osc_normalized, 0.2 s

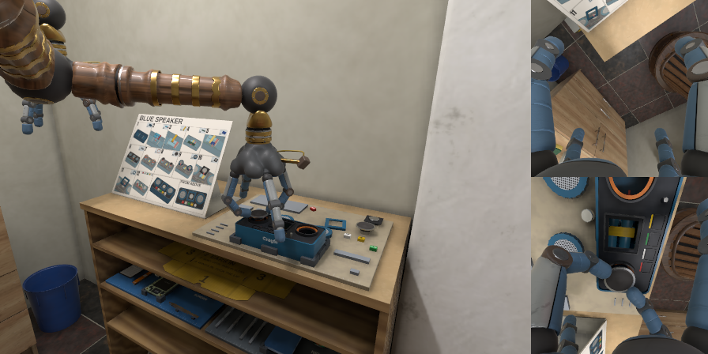R 596 -288 68, 1 0 -100, -62 79 -1, 38, tips 0 -29 162, 132 0 168, 0 29 163, -131 0 168. L 610 296 261, 0 0 -100, 0 -100 0, 195, tips 0 110 179, 110 0 179, 0 -110 179, -110 0 179. Camera -52 -509 373, 91 29 -29, 30 -95 1

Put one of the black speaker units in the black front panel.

[-0.002, 0.003, -0.024, 0.000, 0.000, 0.000, 0.76, 0.000, 0.000, 0.000, 0.000, 0.000, 0.000, 0.000, 0.000, 0.000, 0.000, 0.000, 0.000, 0.000, 0.000, 0.000, 0.000, 0.000, 0.000, -1.00, 0.000, 0.000, 0.000, 0.000, 0.000, 0.000, 0.000, 0.000, 0.000, 0.000, 0.000, 0.000]
